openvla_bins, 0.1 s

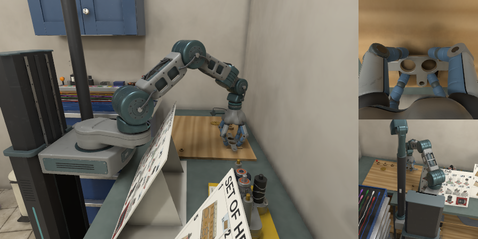R 250 97 1030, 0 93 36, 76 -24 61, 63, tips 0 -40 157, 40 0 157, 0 42 157, -42 0 157. Base. Camera 1292, 0 -93 -36

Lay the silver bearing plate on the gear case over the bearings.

128 124 126 128 128 128 74 128 128 128 128 128 128 128 128 128 128 128 128 128 128 128
